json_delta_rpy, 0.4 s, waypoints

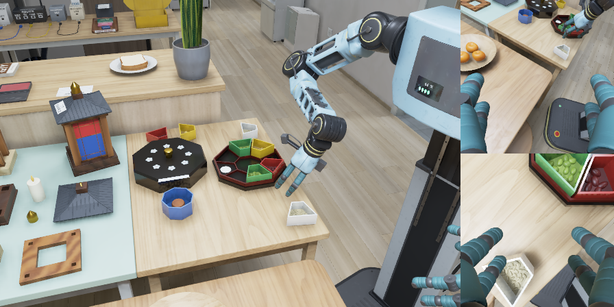R 318 -255 896, 18 -35 -92, -88 -47 0, 74, tips 19 -45 131, 19 45 131, -19 45 131, -19 -46 131. L 422 236 1096, 11 -83 -54, -96 -22 15, 112, tips 19 66 131, 19 -66 131, -19 -66 131, -19 66 131. Base. Camera 944 403 1611, -44 -69 -57, -84 54 0

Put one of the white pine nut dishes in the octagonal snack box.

{"right": {"position": {"x": 22.6, "y": 60.0, "z": -6.9}, "rotation": {"roll": -8.0, "pitch": -4.2, "yaw": 35.5}, "thumb": {"thumb_x": 0.0, "thumb_y": 0.2, "thumb_z": 0.0}, "index": {"index_x": 0.0, "index_y": -0.4, "index_z": 0.0}, "middle": {"middle_x": 0.0, "middle_y": 0.2, "middle_z": 0.4}, "ring": {"ring_x": 0.0, "ring_y": -0.4, "ring_z": 0.5}}, "left": {"position": {"x": -0.1, "y": 0.1, "z": 0.0}, "rotation": {"roll": 0.0, "pitch": -0.1, "yaw": 0.0}}, "base": {"forward": 0.0, "left": -0.1, "turn_left": 0.0}}
